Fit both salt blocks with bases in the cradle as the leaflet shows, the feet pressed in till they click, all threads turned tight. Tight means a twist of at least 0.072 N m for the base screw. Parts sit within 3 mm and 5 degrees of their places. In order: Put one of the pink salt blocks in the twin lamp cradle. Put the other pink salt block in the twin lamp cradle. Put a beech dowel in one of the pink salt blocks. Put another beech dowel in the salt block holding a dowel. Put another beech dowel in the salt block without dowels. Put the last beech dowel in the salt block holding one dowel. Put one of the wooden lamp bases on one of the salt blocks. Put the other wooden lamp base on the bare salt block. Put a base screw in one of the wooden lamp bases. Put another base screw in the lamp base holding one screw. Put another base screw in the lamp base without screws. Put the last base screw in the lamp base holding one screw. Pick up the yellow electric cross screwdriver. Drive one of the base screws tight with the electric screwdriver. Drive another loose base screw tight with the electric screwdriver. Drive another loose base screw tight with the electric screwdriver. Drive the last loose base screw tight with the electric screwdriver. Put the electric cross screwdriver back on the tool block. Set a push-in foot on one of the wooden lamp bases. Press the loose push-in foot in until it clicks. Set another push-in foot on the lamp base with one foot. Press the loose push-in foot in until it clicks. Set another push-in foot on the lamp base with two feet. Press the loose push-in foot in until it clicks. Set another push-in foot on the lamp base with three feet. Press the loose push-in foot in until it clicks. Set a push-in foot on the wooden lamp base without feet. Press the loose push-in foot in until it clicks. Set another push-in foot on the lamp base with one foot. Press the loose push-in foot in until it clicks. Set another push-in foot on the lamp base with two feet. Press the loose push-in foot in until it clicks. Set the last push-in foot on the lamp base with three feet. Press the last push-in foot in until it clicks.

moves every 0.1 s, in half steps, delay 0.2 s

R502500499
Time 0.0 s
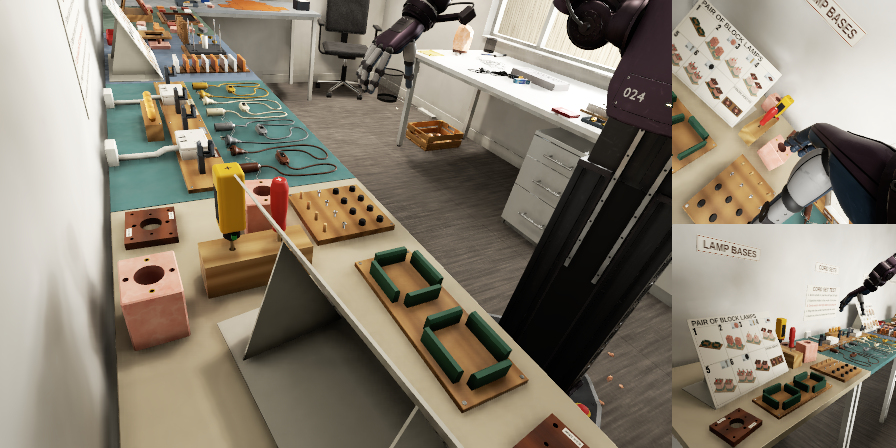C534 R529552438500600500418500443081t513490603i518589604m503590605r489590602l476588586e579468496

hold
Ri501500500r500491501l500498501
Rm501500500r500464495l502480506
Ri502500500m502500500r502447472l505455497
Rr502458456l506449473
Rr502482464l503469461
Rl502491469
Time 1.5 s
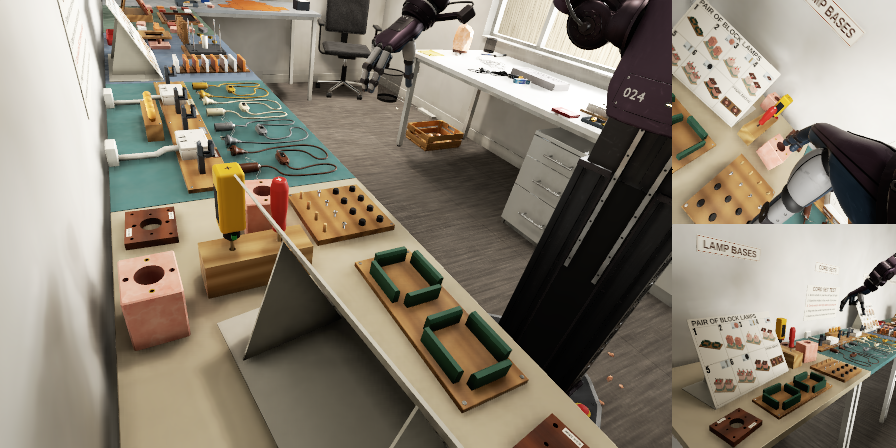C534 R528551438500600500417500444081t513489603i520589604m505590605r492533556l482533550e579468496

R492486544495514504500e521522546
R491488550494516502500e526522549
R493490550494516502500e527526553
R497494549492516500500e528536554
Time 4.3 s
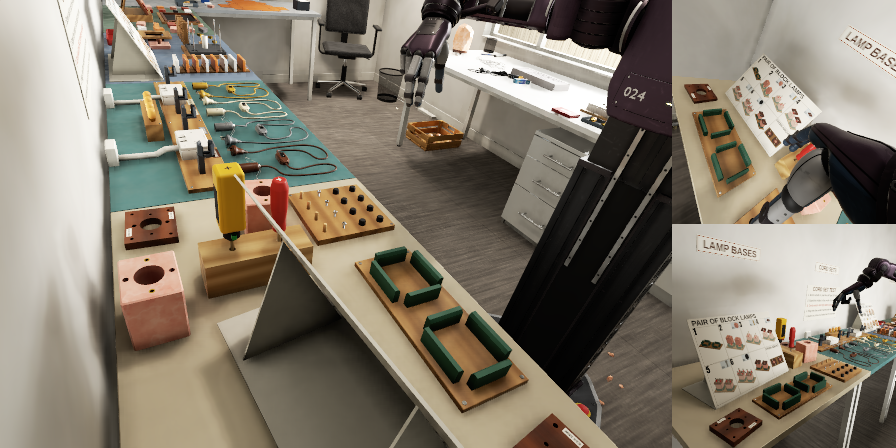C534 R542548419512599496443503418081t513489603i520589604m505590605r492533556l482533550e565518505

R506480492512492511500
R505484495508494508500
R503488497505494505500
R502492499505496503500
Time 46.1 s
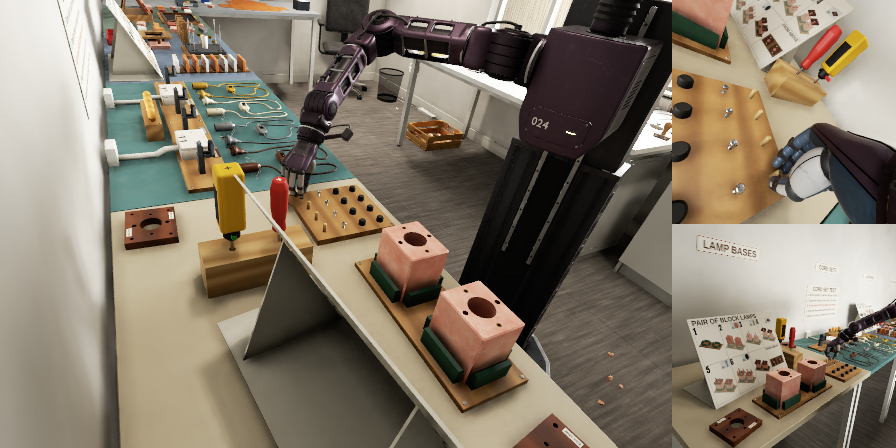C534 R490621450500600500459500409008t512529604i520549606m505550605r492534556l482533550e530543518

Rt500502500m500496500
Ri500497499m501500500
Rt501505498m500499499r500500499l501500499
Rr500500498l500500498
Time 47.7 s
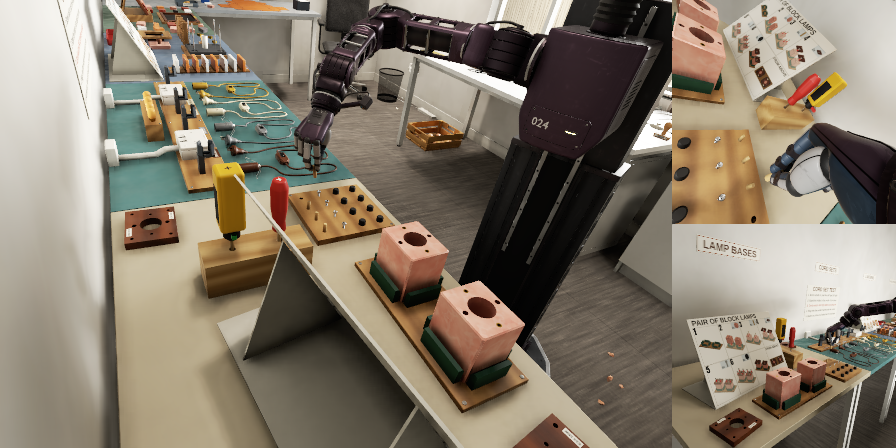C534 R498597440499600500459499409000t513533605i519541605m506546606r492534552l482533547e532539521

R572470415
R571476413
R573480413
R573484413e476474409
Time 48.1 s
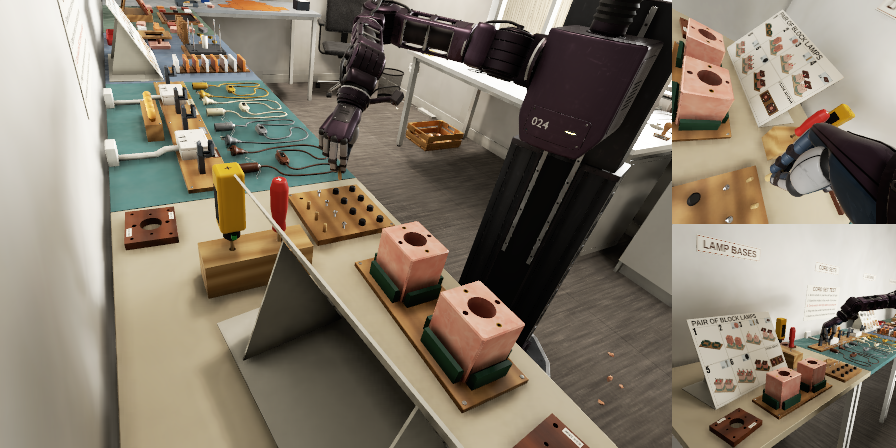C534 R511589423499600500459500409000t513533605i520541605m506546606r492534552l482533547e527535511

R573486413
R573490413
R574492415t499505499l500500499
R574496415
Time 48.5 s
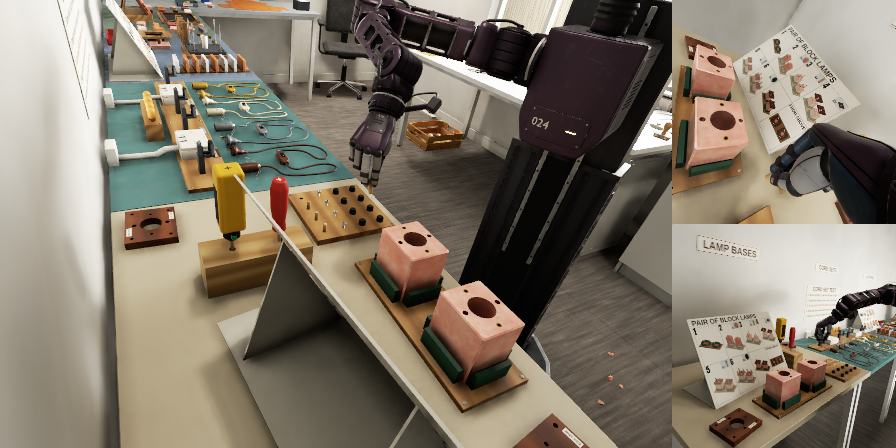C534 R525586406500600500459500409000t513533605i520541605m506546606r492534552l482533547e522531493

R573496413e508488390
R575498412e516486389
R574502415
R574506415
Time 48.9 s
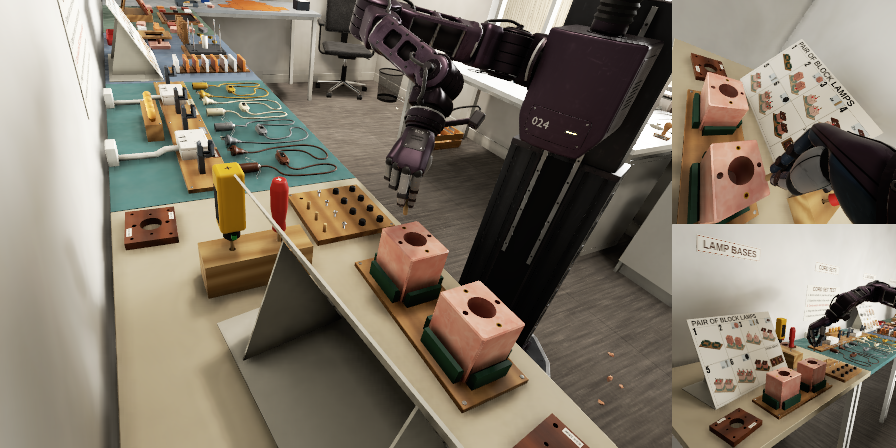C534 R537585391500600500459500409000t513533605i520541605m506547606r492534552l482533547e521529471

R572506415
R574508415e544508400
R574512415e553508402
R569516420e553514414
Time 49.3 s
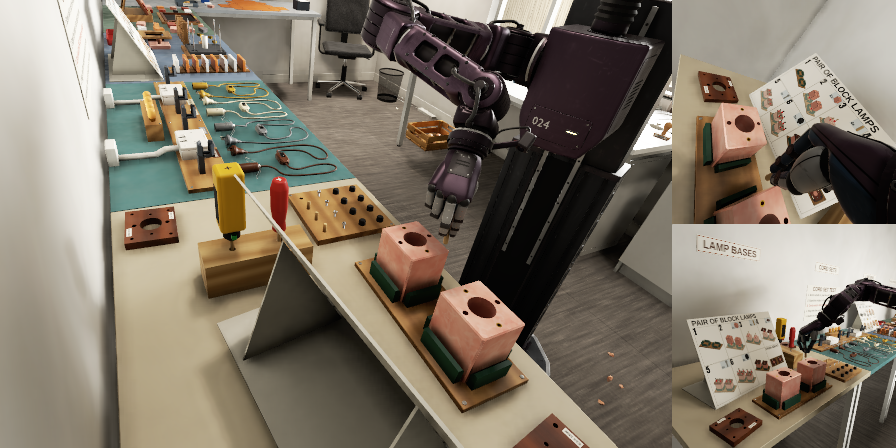C534 R553586371500600500459500409000t513533605i520541605m506547606r492534552l482533547e527528449

R560520431e550518428
R541522453
R525522472
R512516490
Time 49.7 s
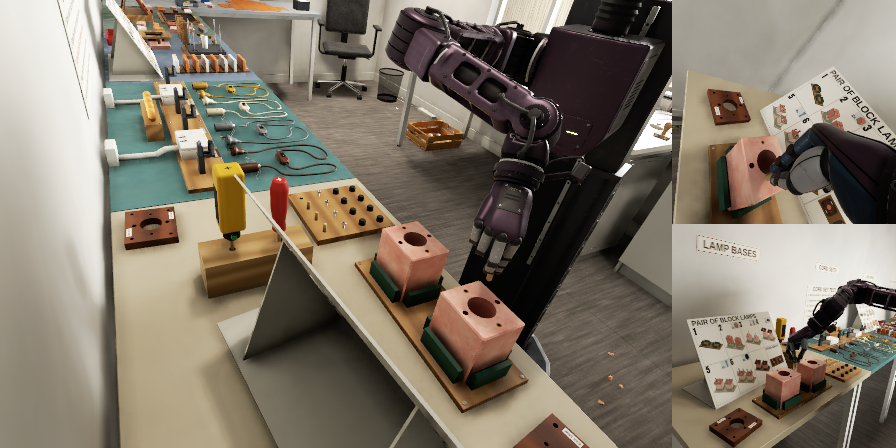C534 R566589355500600500459500409000t513533605i520541605m506547606r492534552l482533547e537531431

hold
hold
hold
hold
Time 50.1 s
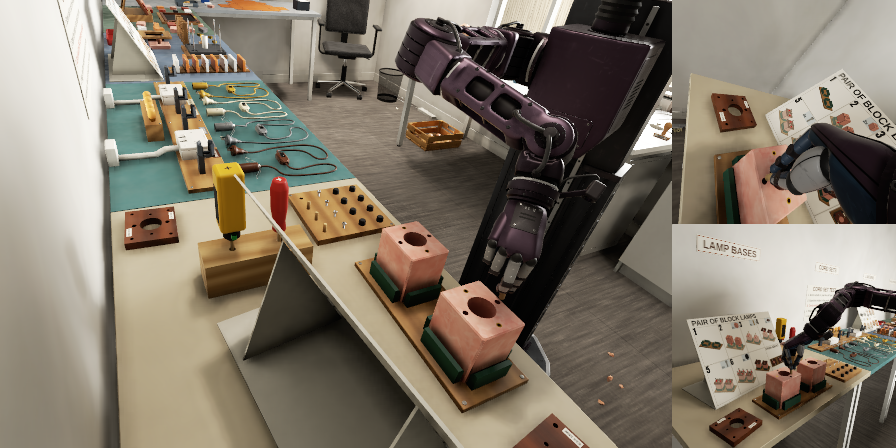C534 R569592351500600500459500409000t513533605i520541605m506547606r492534552l482533547e540533427

R502500499
hold
R500506500
R500512500
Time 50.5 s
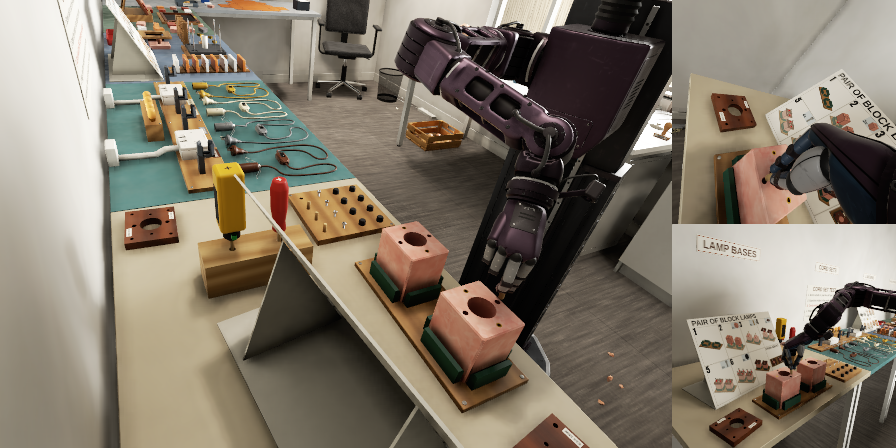C534 R569592351500600500459500409000t513533605i520541605m506547606r492534552l482533547e540533427

R500514500
R502512499
hold
R502502499
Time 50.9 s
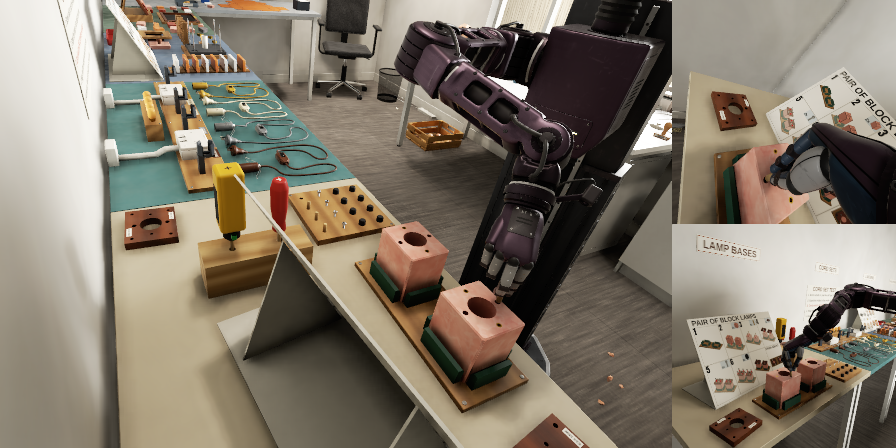C534 R569594351500600500459500409000t513533605i520541605m506547606r492534552l482533547e540535427

hold
hold
hold
hold
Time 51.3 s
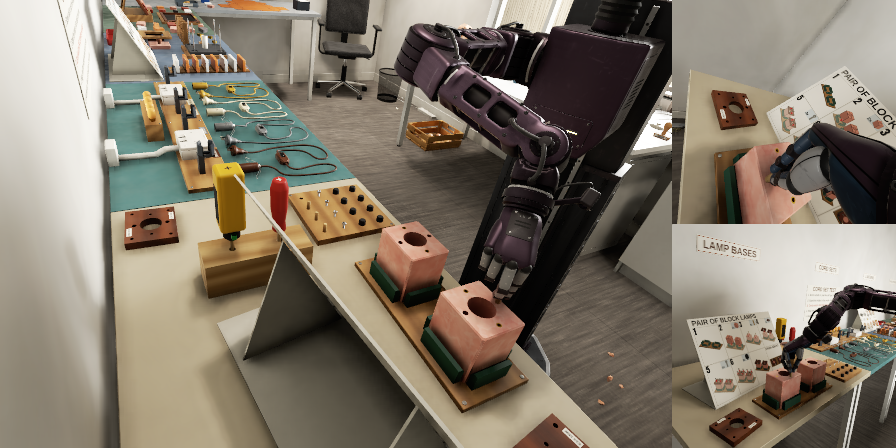C534 R569595351500600500459500409000t513533605i520541605m506547606r492534552l482533547e540535427

R501500502
R501500504
hold
hold
hold
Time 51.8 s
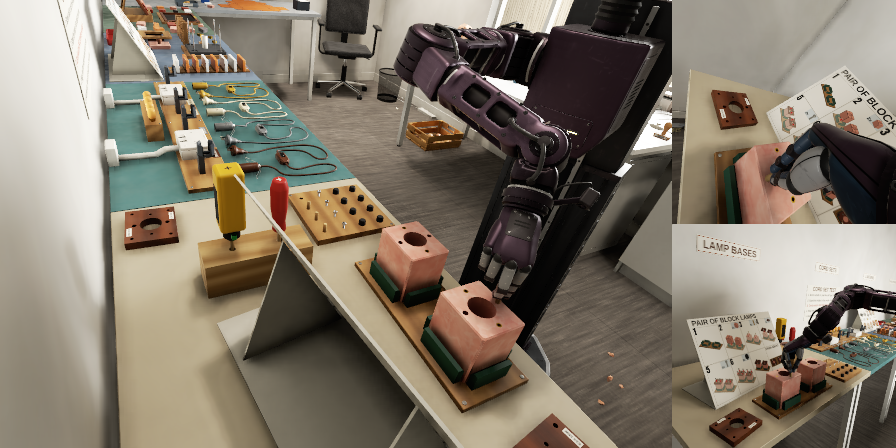C534 R569595351500600500459500409000t513533605i520541605m506547606r492534552l482533547e540535427

R502508499
R502516499
R502514501
R502508501
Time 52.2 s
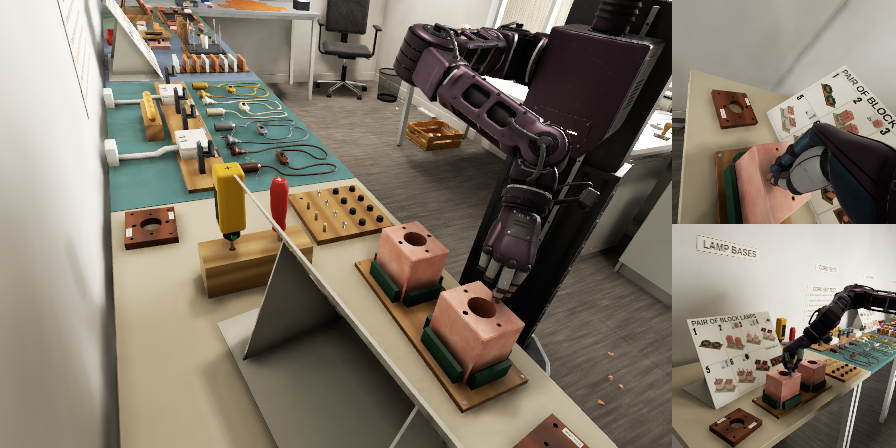C534 R569596351500600500459500409000t513533605i520541605m506547606r492534552l482533547e540536427

hold
hold
hold
Rt500503499m500498499
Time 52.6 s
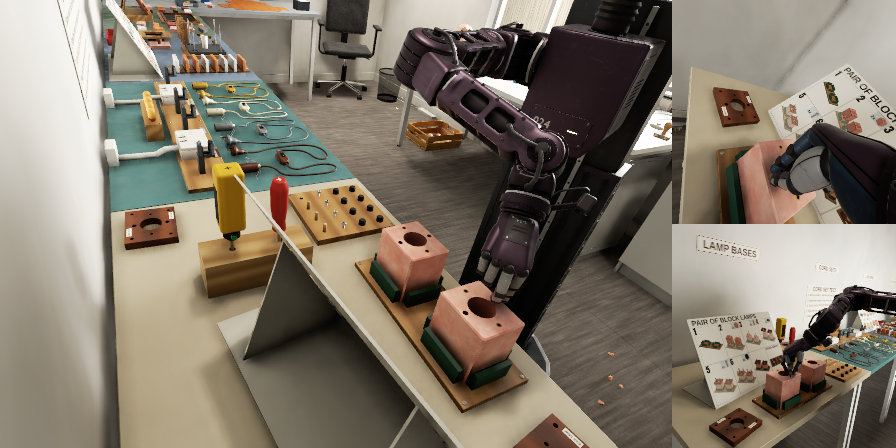C534 R569598352500600500459500409000t512532605i520541605m506546606r492534552l482533547e540537427

Rt500501500m500500501
Rt500498500i500502501m500502500
Rt500496500i500506502m500504500
Rt500491499i500513500m500510499r500500501l500500501
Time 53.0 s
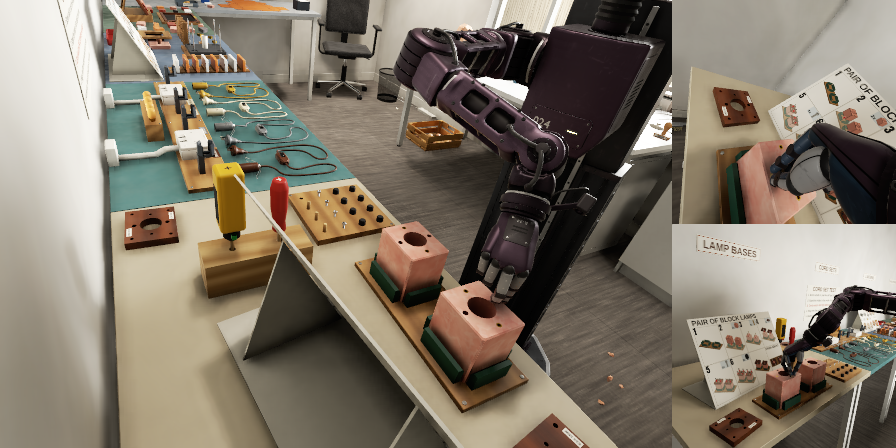C534 R569598352500600500459500409000t512532605i520541605m506546606r492534552l482533547e540537427

Rt500488499i500516499m500510499r500500502
Rt500494499i500511499m500506499l500499502
Ri500505500r500500502
Rt500501500l500500501
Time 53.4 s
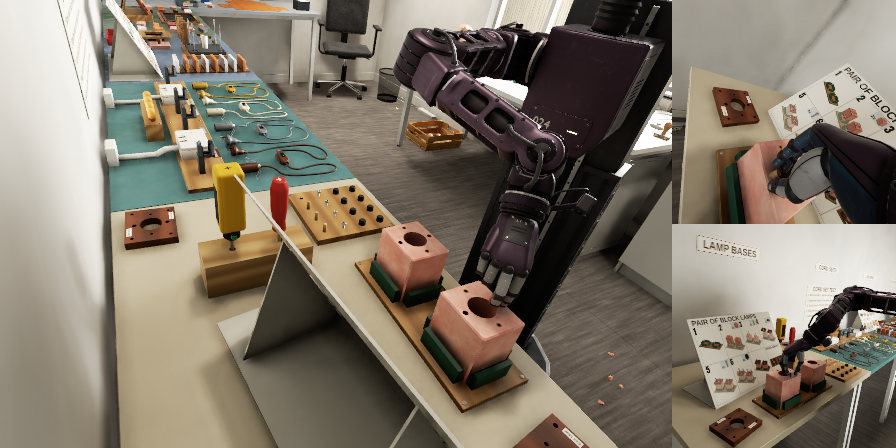C534 R569598352500600500459500409018t512523605i519552606m506555606r492534553l482533547e540537427

Rl501500501
R502490501t500501500
R501474502l500500501
R494468510
R483474521m500499500e483478521
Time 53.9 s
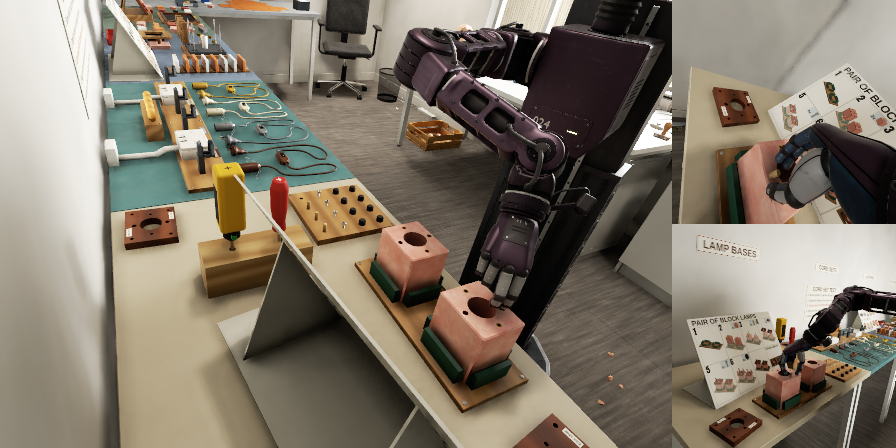C534 R569597352500600500459500409023t512521604i519557606m506557605r492534555l482532549e540537427

R468480540e470478540
R450484560e455480563
R438488576e446488582
R430492584e446490594
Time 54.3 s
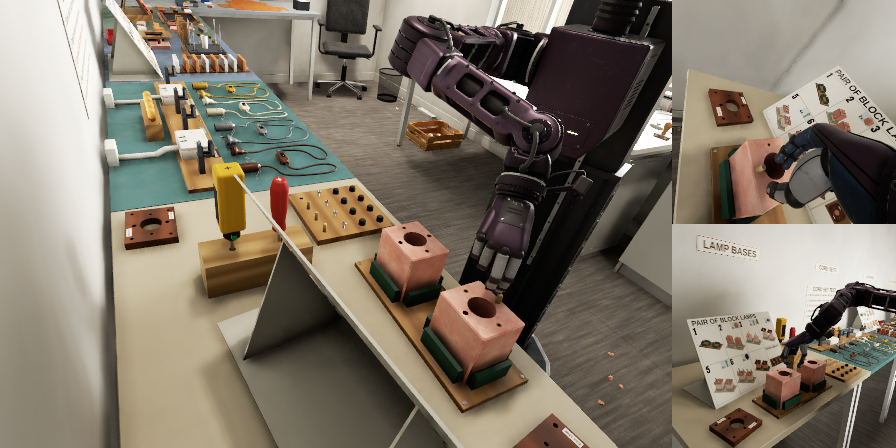C534 R565592356500600500459499409022t512522604i519557606m506557605r492534555l482533550e536533432

R429496587502500499500
R429498587
R429500587
R429502587e474502607
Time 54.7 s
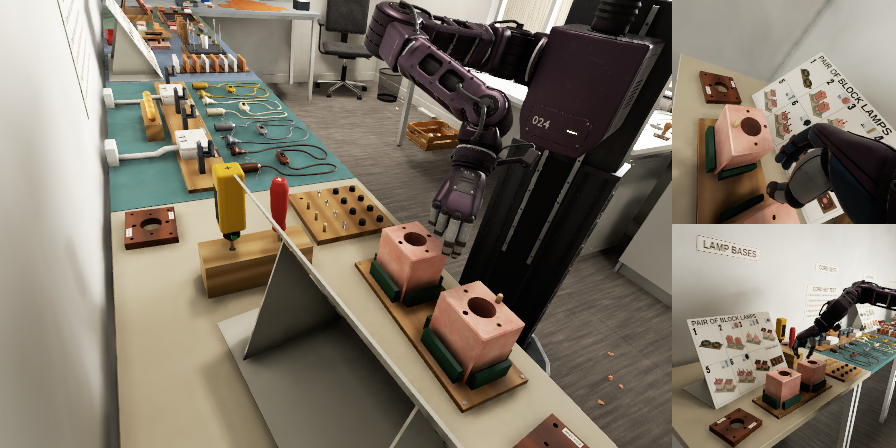C534 R552591372500600499459499409022t512522604i519557606m506556605r492534555l482533550e526531450

R430506584e482500607
R429508587e490502611
R429510587e498508609
R429512587e504512609
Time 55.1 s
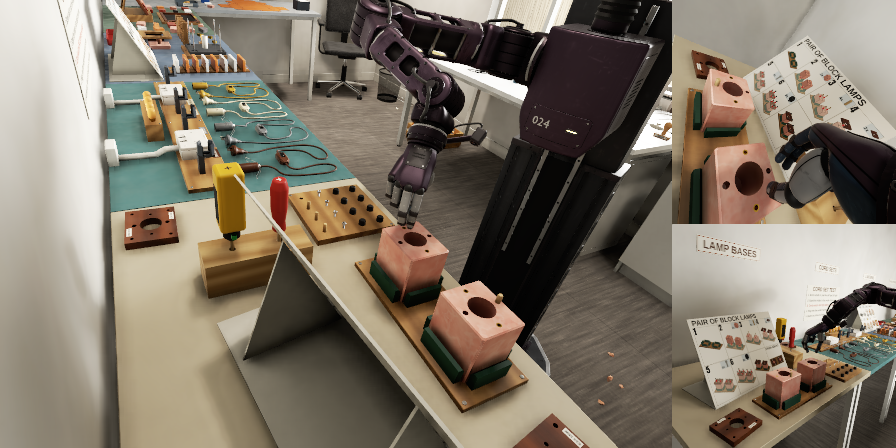C534 R539591387500600500459500409022t512522604i519557606m506556605r492534555l482533550e521531472

R428516585e510514603
R430518584e517514595
R430522582e520516586
R432526582e523520581
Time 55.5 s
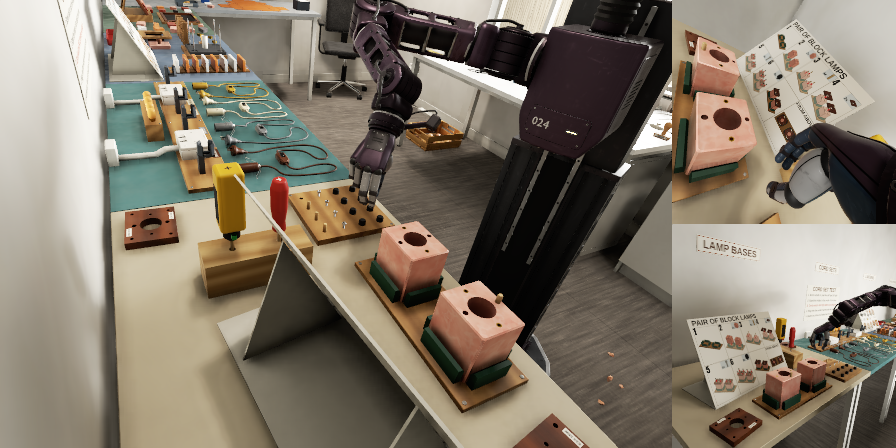C534 R522594407500600500459500409022t512522604i519557606m506556605r492534555l482533550e521533493

R432532582e525520572
R432538582e525518559
R436548576e523518545
R440560569e515518531
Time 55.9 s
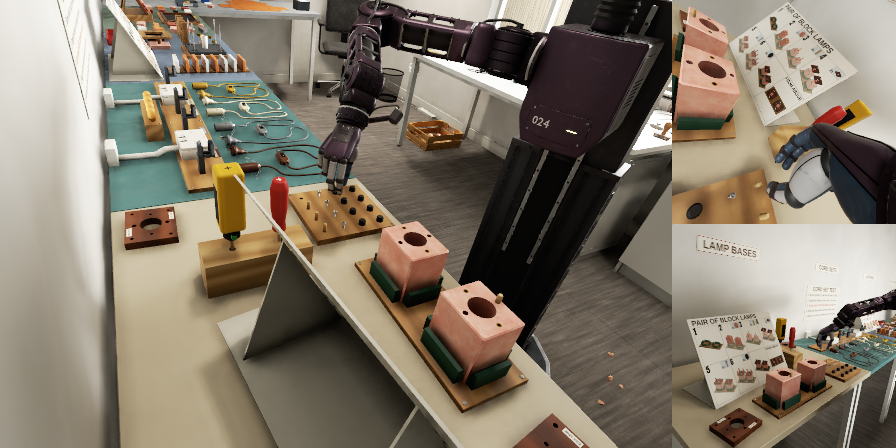C534 R508599424500600500459500409022t512522604i519557606m506556605r492534555l482533550e526537509

R455566554e506514513
R471570535
R485562519
R496550507
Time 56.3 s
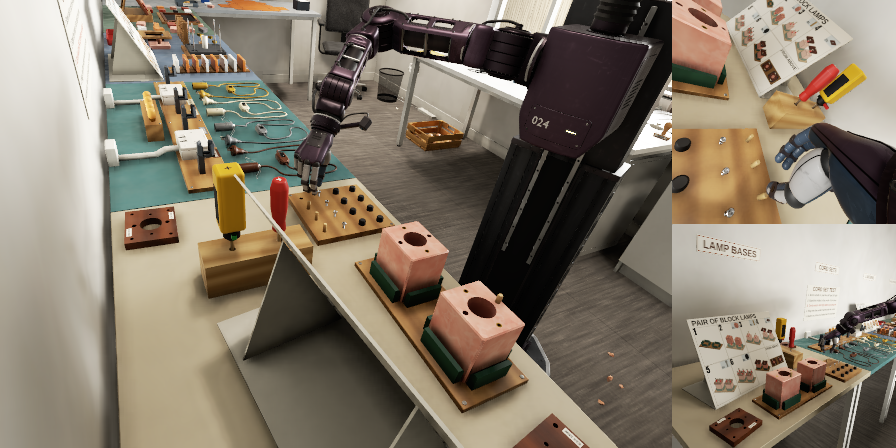C534 R497610438500600500459500409022t512522604i519557606m506556605r492534555l482533550e529540516

R500532500
R502514499
hold
R504500499
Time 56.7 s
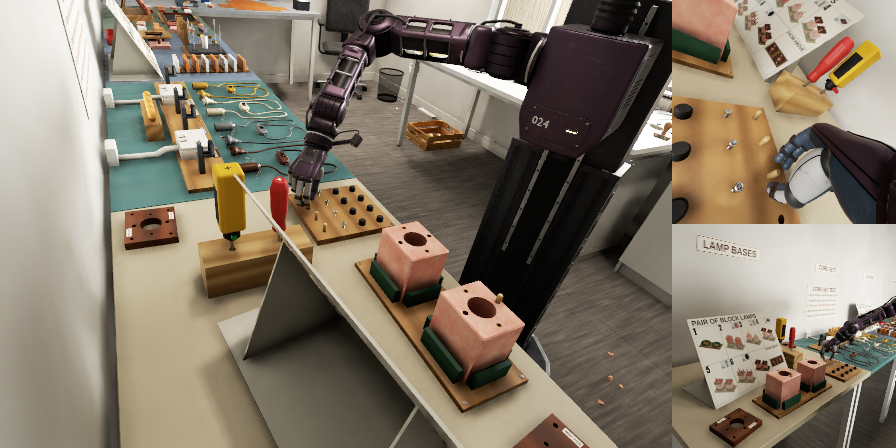C534 R494621440500600500459500409022t512522604i519557606m506556605r492534555l482533550e528542513

hold
hold
hold
hold
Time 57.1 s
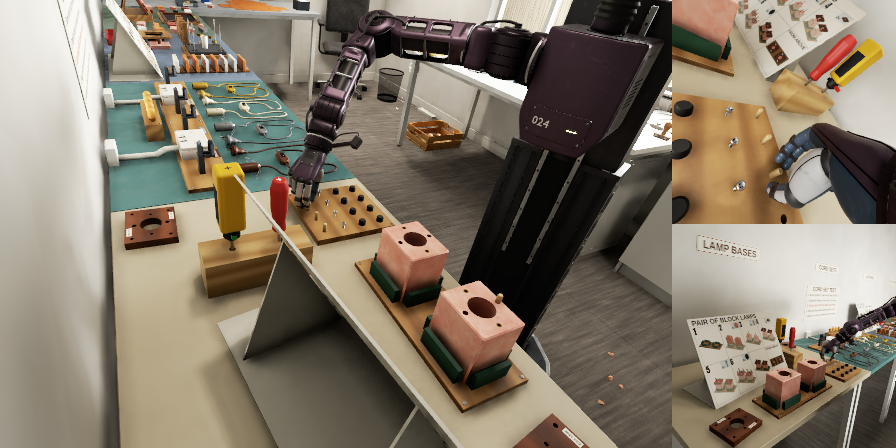C534 R495621440500600500459500409022t512522604i519557606m506556605r492534555l482533550e528543513

R501498498
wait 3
R503498497t500504500i500494499m500495500
hold
R503498497t500504500i500494500m500495500
Rt500504500i500496500m500495500
Rt500504500i500496500m500495500
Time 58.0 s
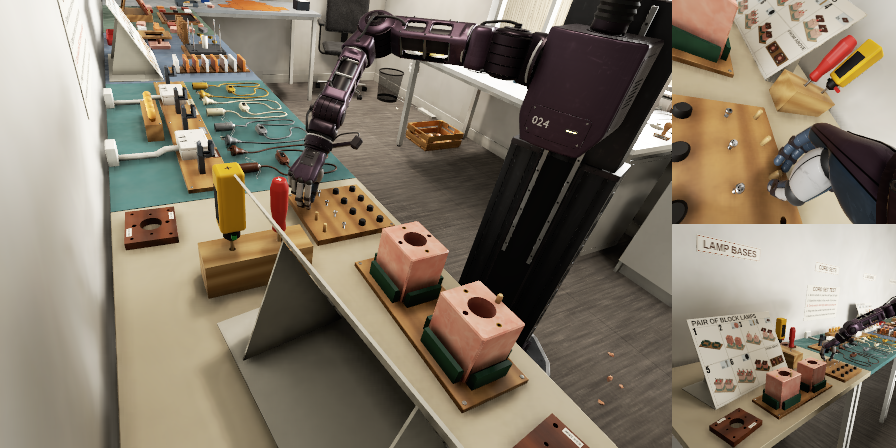C534 R495621440500600500459500409014t512525604i519552605m506552605r492534555l482533550e528543513

Rt500504500i500495500m500495500
Rt500504500i500495500m500495500
Rt500504500i500495500m500495500
Rt500501500i500497500m500499500
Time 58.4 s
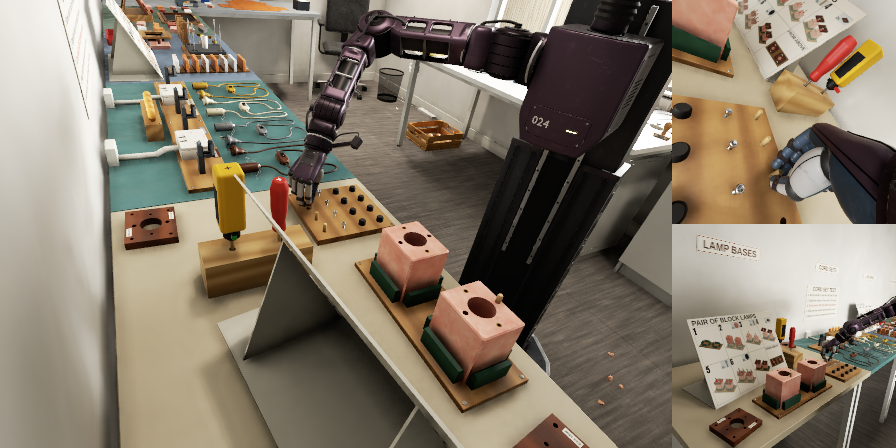C534 R495621440500600500459500409004t513530604i520547606m506546605r492534555l482533550e527543513

Rt500504499i500498499m499499499r500500499l501500499
Rr500500498l501501498
R502496499t501506498i499497499m500497499
R502484499r500500498
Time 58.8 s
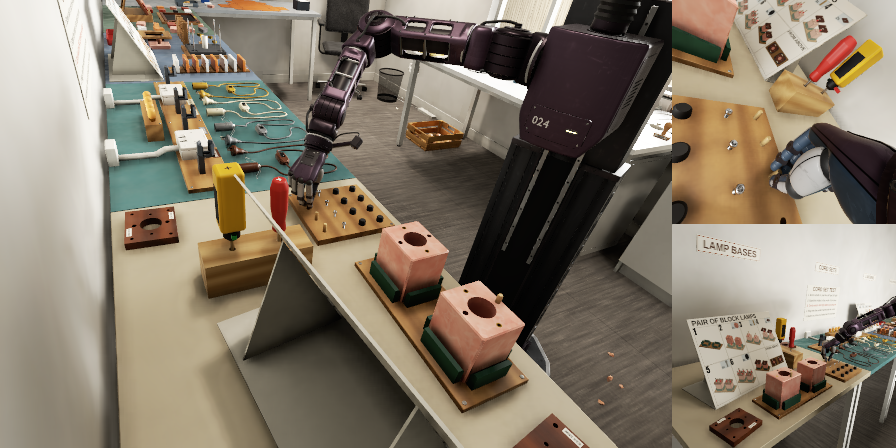C534 R495621440500600500459500409001t512531605i520544606m505544605r492534554l482533549e527543513

R503468497
R509450493
R512436484
R523428464
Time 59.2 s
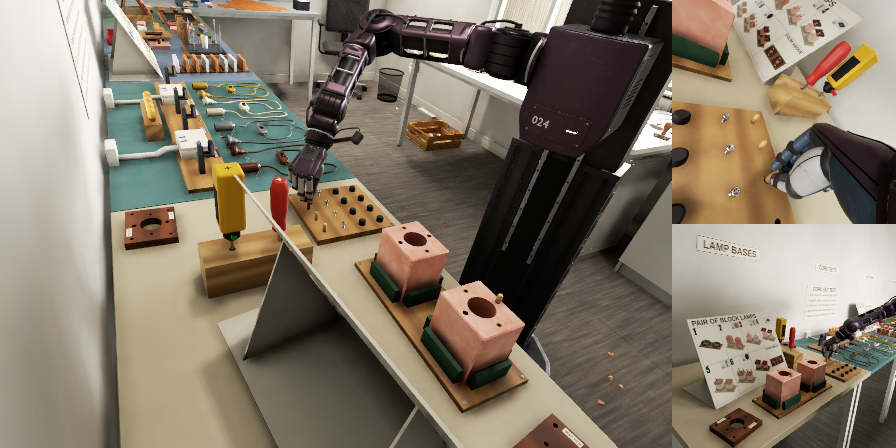C534 R495617440500600500459500409000t513531604i520545606m506544606r492534552l483533548e528542514

R537430446
R550436426
R557444415
R561454408
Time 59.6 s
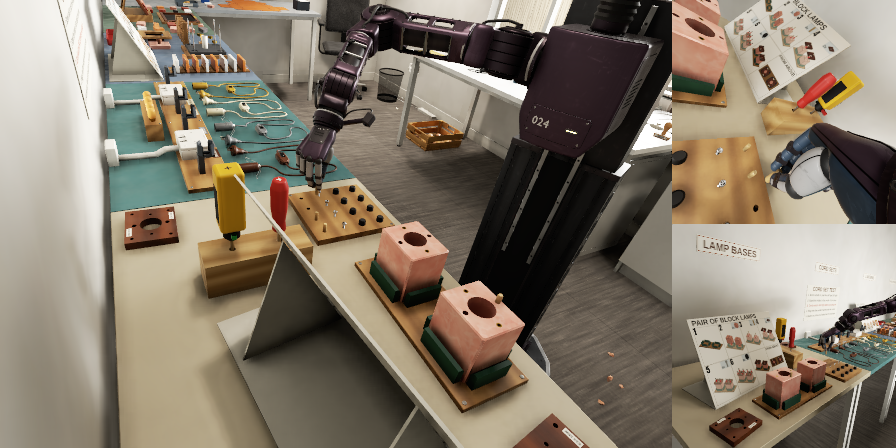C534 R500603432500600500459500409000t513531604i520544606m506544605r492534552l483533548e528539514

R561462408e475478428
R563468405e477478413
R564470403e482476405
R566476402
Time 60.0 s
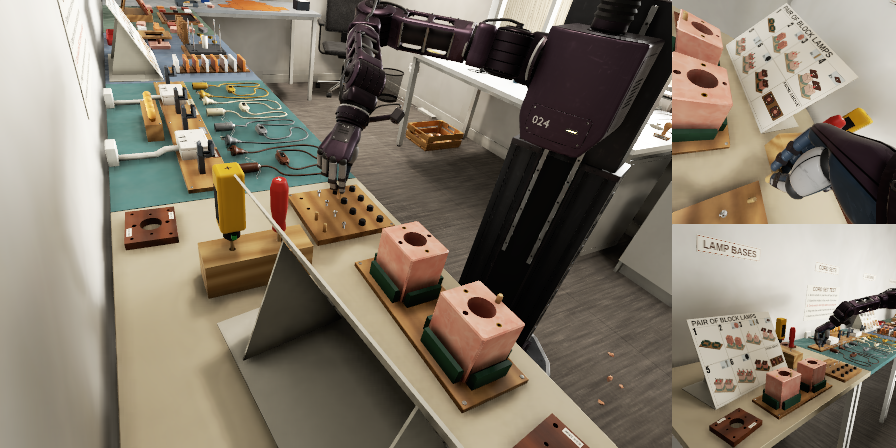C534 R511595414500600500459500409000t513531604i520544606m506544605r492534552l483533548e524536503

R566478402
R566484402
R566484402e506486396
R566488402e514488394
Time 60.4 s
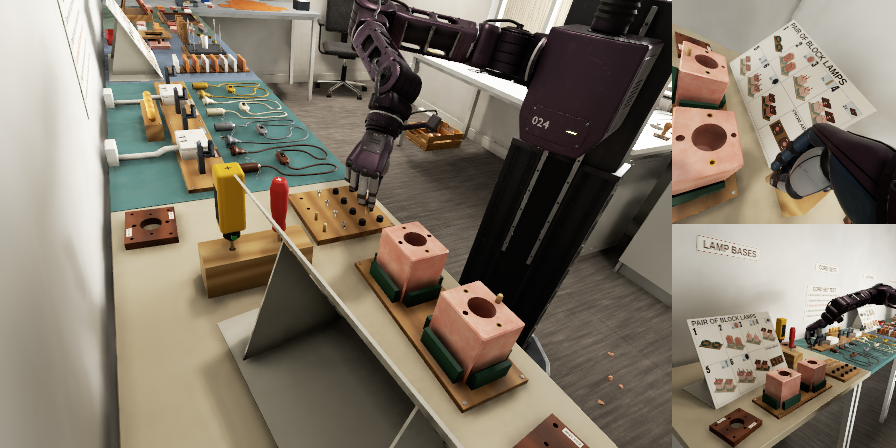C534 R524590394500600500459500409000t513531604i520544606m506544605r492534552l483533548e520532483

R566490402e522490394
R568494402e529494396
R566496402
R566498402
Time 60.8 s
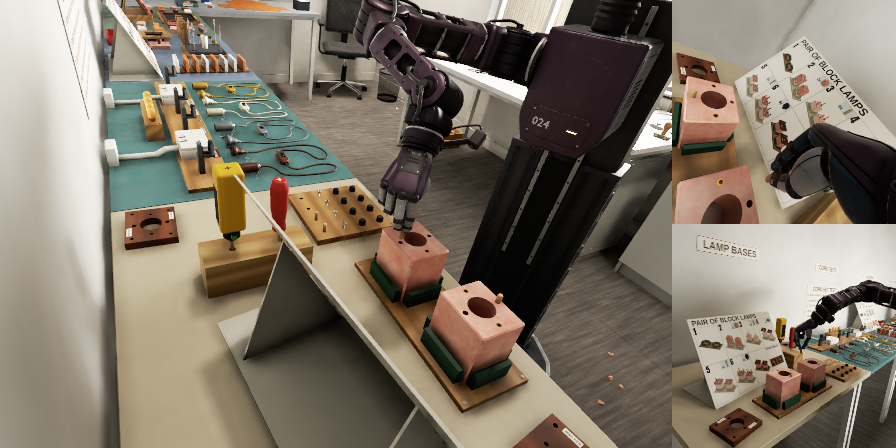C534 R536588374500600501459501409000t513531604i520545606m506544605r492534552l483533548e523529461

R566500404
R562506412
R555510422e552512425
R539518445e539514447
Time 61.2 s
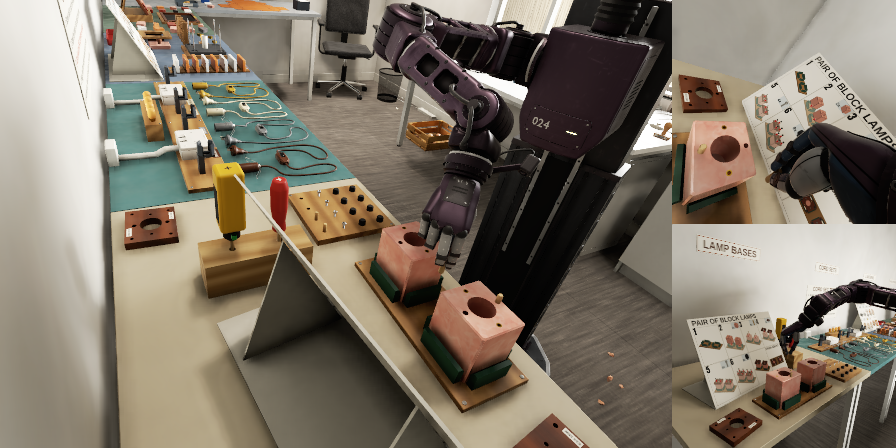C534 R547588357500600501459501409000t513531604i520545606m506544605r492534552l483533548e531530440

R522522469e524516468
R509516487e509512489
Re503502497
hold
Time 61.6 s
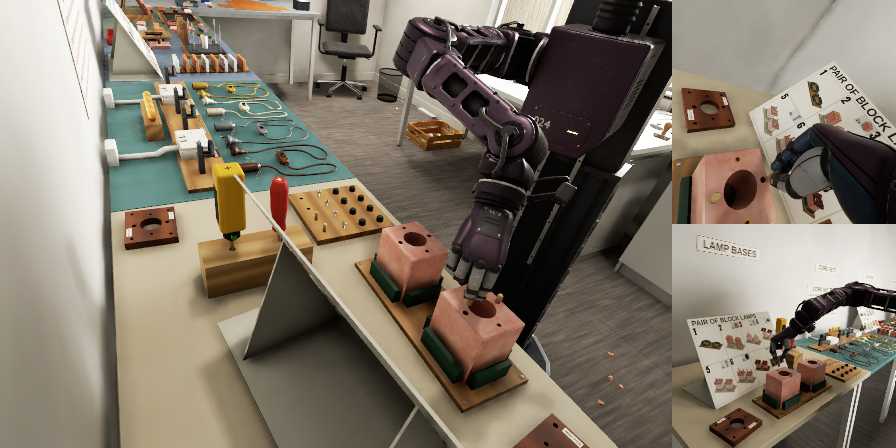C534 R555592345500600501459501409000t513531604i520545606m506544605r492534552l483533548e539533428

hold
R502498501
R502502499
R502510499
R502516499
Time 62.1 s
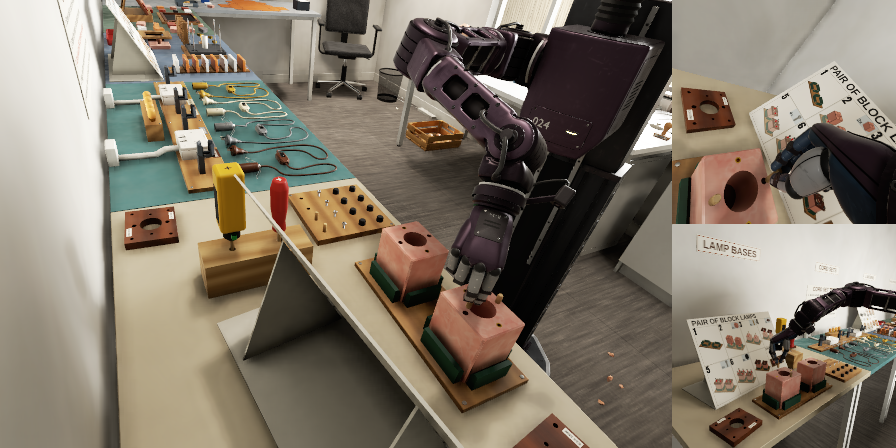C534 R555592345500600500459500409000t513531604i520545606m506544605r492534552l483533548e540533428

R502516499t499504499i500497499l500500499
R502512499
hold
hold
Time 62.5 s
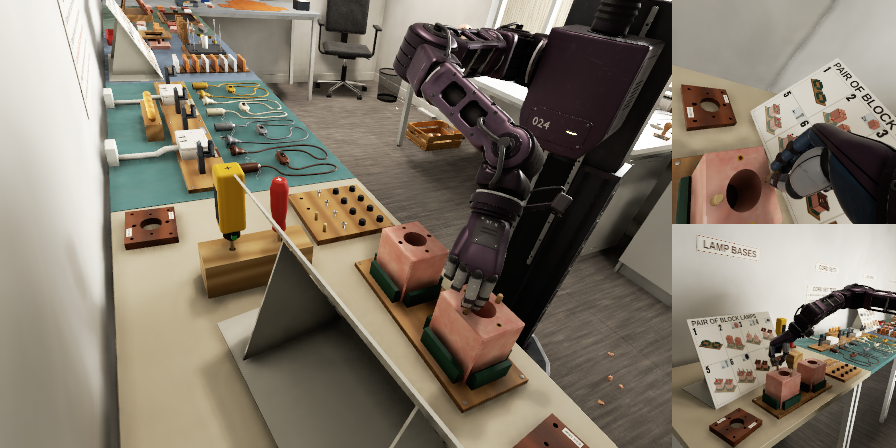C534 R555595344500600500459500409000t513531604i520544606m506544605r492534552l482534547e540535427

hold
hold
hold
R503498503
hold
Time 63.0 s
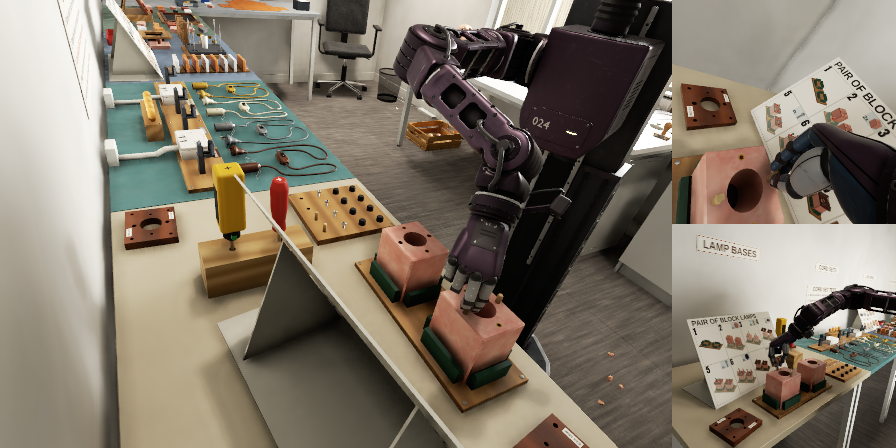C534 R555596344500600500459500409000t512531604i521544606m506544605r492534552l482533547e540536427

Rt501505499
hold
hold
R502508499
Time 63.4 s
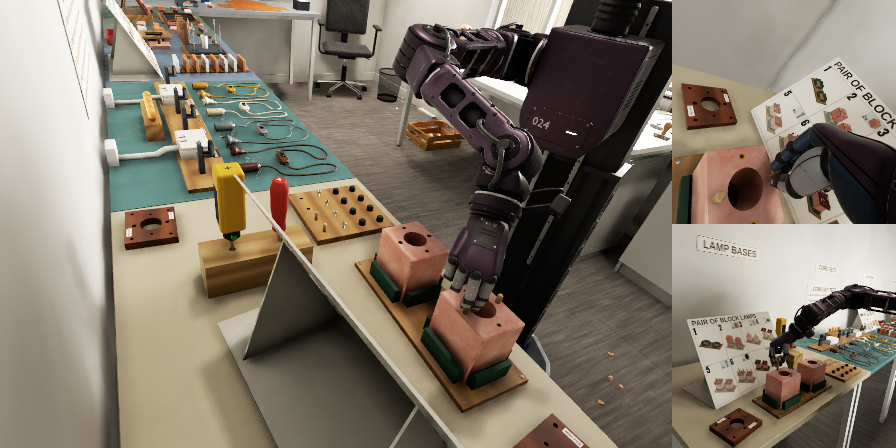C534 R555595345500600500459500409000t513531605i521544606m506544605r492534552l482533547e540536428

R502516501
R502516501
hold
hold
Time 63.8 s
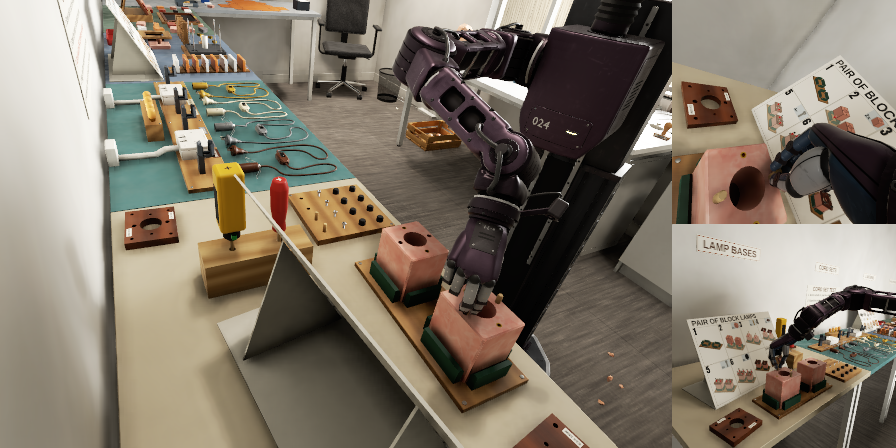C534 R555597345500600500459500409000t513531605i521544606m506544606r492534552l482533547e540537427

hold
Rt500502499i499499499m500499499
Rt499500500i500500501m500499500
Rt500498500i500502500m500502500
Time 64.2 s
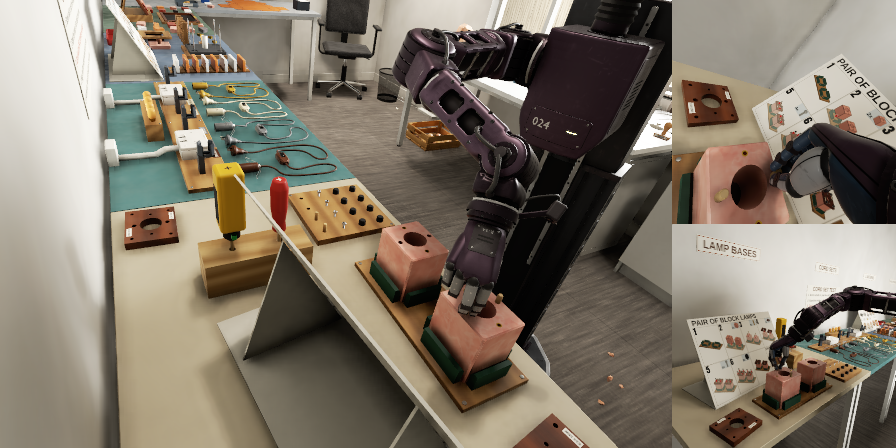C534 R555598345500600500459500409000t513531605i521544606m506544605r492534552l482533547e540537427

Rt500496500i500504500m500505500
Rt500490500i500512500m500513500r500500501l500500501
Ri500512500m500512500r500500502
Rt500495500i500508500l500500501
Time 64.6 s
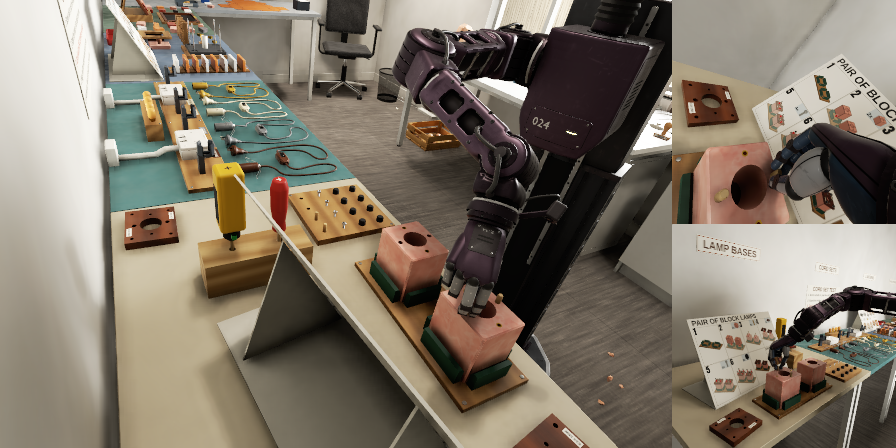C534 R555598345500600500459500409007t513528605i520547606m506547605r492534552l482533547e540537427

Rt500499500m500502500r500500502l500500501
Rt500501500i499500500l500500501
Rl500500501
R502490501
R502474501
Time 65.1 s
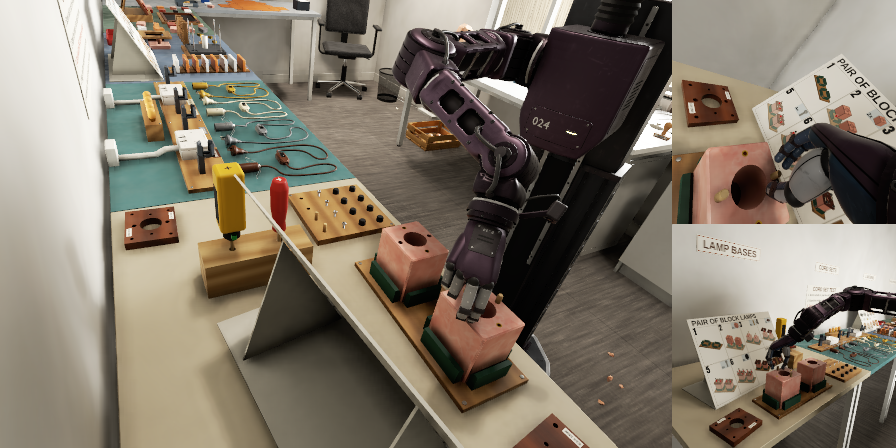C534 R555598345500600500459500409023t513522605i520557606m506557605r492534555l482533549e540537427

R496466509l500499501
R488470522
R475478543
R458484564e455480563
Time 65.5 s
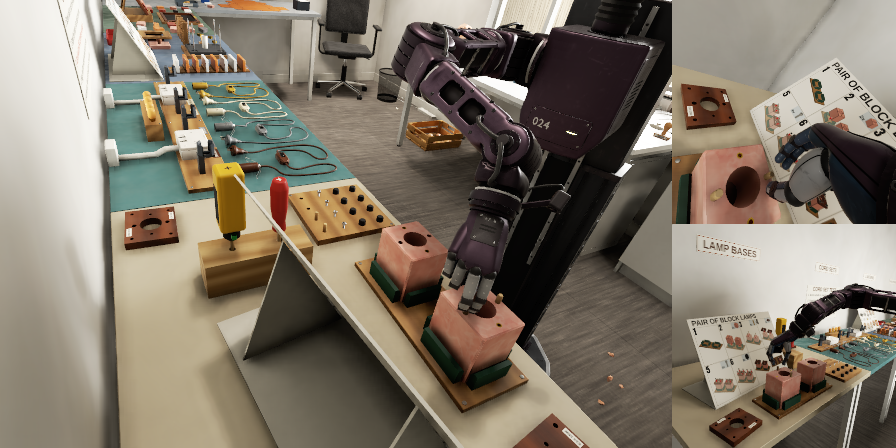C534 R554594346500600500459500409022t513522605i520557606m506557605r492534555l482533550e539535428

R448488581e450480579
R443490591e449484591
R441496594e453496597
R441500592e459498599
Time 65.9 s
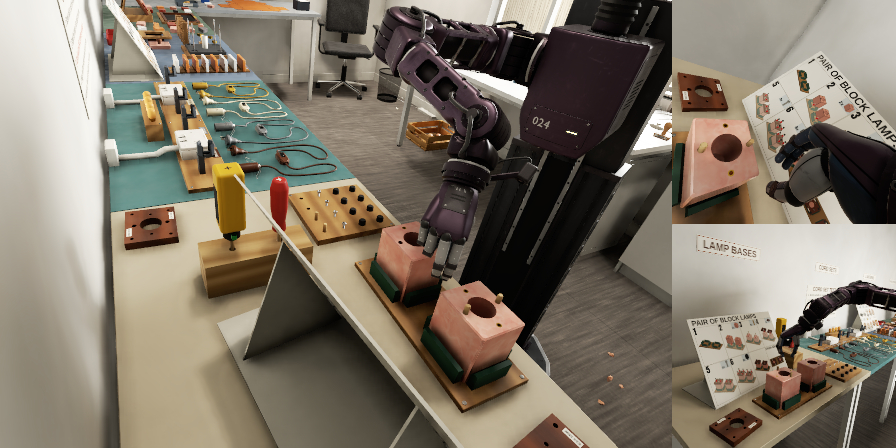C534 R546591359500600500459500409022t513522605i519557606m506557605r492534555l482532550e531531440

R441504594e466500601
R441506594e473504603
R439508594e480506605
R439510594e488506603
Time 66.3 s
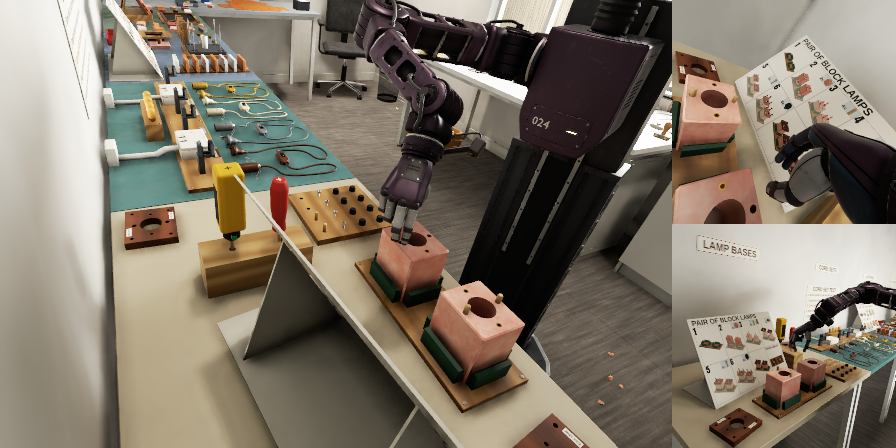C534 R533591378500600500459499409022t513522605i519557606m506557605r492534555l482532550e523531460

R441514592e495510599
R443518591e501512599
R442522589e507512598
R442526589e512514592
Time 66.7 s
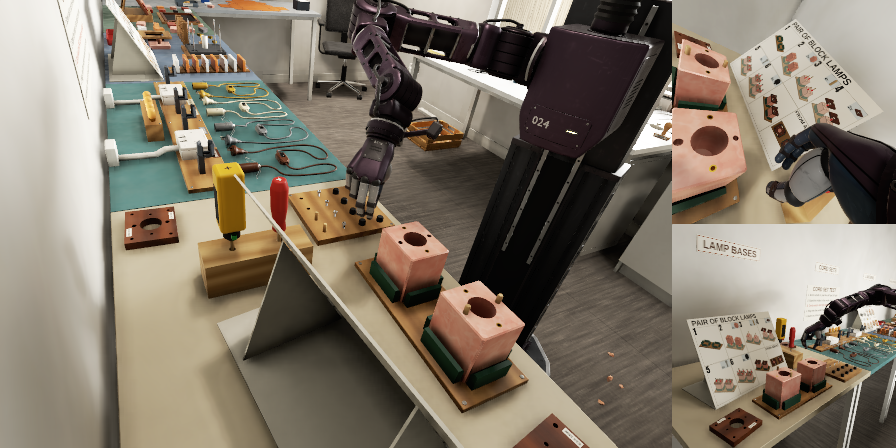C534 R521593397500600500459500409022t513522605i519557606m506557605r492534555l482532550e520532481

R442534589
R444542589
R448552581
R454562571
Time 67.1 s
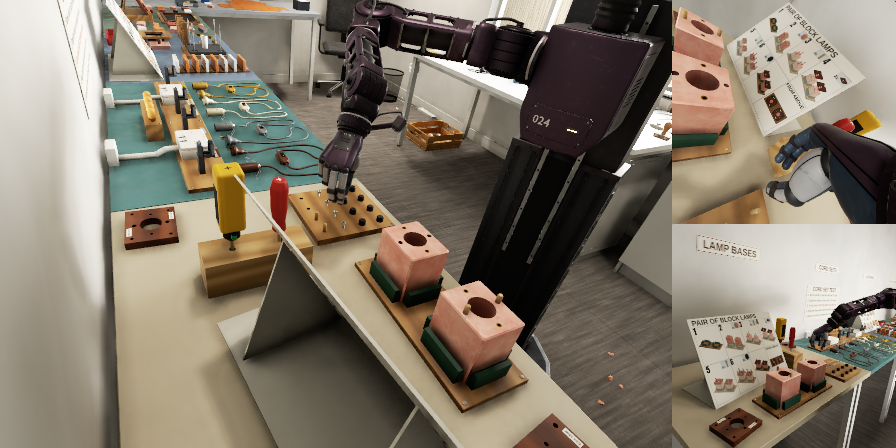C534 R509599415500600500459500409022t513522605i519557606m506557605r492534555l482532550e522536499

R464568556
R477570536
R488562518
R497550505
